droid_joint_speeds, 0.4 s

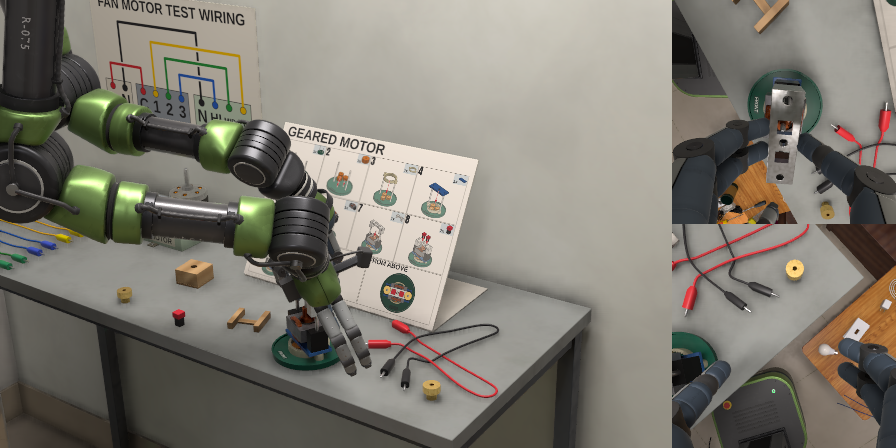R joints 29 -19 100 45 -80 58, 382 -287 104, 33 -7 -94, -21 -98 0, 94, tips 0 -56 145, 12 55 146, -12 55 146. L joints -52 9 77 -32 -62 -123, 410 -126 120, -3 1 -100, 100 -7 -3, 21, tips 0 19 145, 12 -19 146, -12 -19 146. Torso joints 832. Base. Camera -266 -1453 855, 44 81 -39, 87 -50 -4

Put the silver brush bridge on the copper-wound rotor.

[0.00, 0.00, 0.00, 0.00, 0.00, 0.00, 0.25, 0.000, 0.000, 0.000, 0.000, 0.000, 0.000, 0.000, 0.000, 0.000, 0.00, 0.01, -0.09, -0.02, 0.06, 0.05, 0.95, 0.000, 0.000, 0.000, 0.000, 0.000, 0.000, 0.000, 0.000, 0.000, 0.000, 0.000, 0.000, 0.000]
